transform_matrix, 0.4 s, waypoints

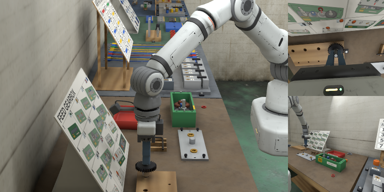R 518 461 74, 0 0 -100, 8 -100 0, 11. Base. Camera 408 1660 672, 9 -94 -33, -99 -10 1
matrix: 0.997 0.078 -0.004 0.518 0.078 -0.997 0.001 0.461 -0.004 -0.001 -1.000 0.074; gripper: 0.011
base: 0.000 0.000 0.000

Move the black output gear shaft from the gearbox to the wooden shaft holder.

matrix: 0.998 0.070 0.004 0.518 0.070 -0.998 0.002 0.461 0.004 -0.002 -1.000 0.071; gripper: 0.001
